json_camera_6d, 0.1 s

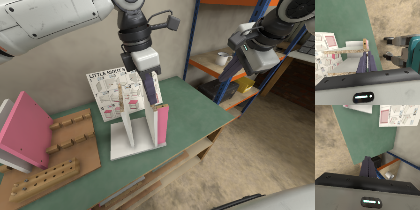R 249 -103 435, 2 30 95, -19 -93 30, 0. L -18 -20 380, 15 69 71, 37 63 -68, 6. Base. Head -15 43. Camera 585, 0 -73 -69
{"right": {"position": [0.249, -0.103, 0.435], "rotation": [-0.981, 0.192, -0.039, -0.195, -0.934, 0.299], "gripper": 0.000}, "left": {"position": [-0.018, -0.020, 0.380], "rotation": [0.915, -0.369, 0.161, 0.373, 0.627, -0.684], "gripper": 0.006}, "base": [0.000, 0.000, 0.000], "head": [-0.260, 0.758]}

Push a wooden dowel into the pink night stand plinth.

{"right": {"position": [0.249, -0.103, 0.435], "rotation": [-0.981, 0.191, -0.041, -0.195, -0.934, 0.299], "gripper": 0.005}, "left": {"position": [0.015, -0.032, 0.393], "rotation": [0.940, -0.326, 0.099, 0.299, 0.649, -0.699], "gripper": 0.000}, "base": [0.000, 0.000, 0.000], "head": [-0.260, 0.758]}
